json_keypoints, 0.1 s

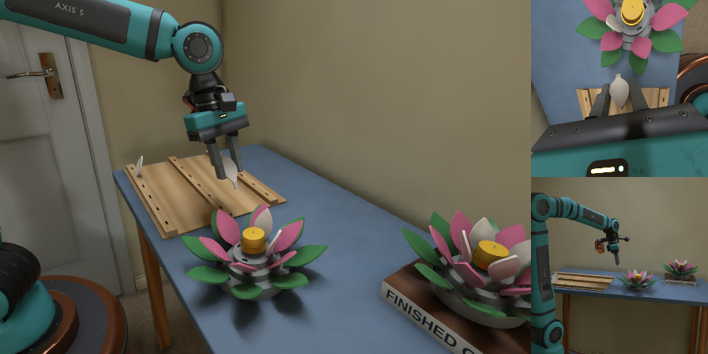R 500 -298 153, 11 -22 -97, -99 -7 -10, 31. Camera 204 -792 406, 56 71 -42, 79 -61 2
{"arm": {"points": [487.0, -271.5, 269.2, 525.7, -296.1, 155.4, 474.9, -299.9, 150.5]}}

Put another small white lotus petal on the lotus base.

{"arm": {"points": [443.6, -327.1, 253.0, 483.0, -350.1, 139.2, 436.6, -368.9, 138.0]}}
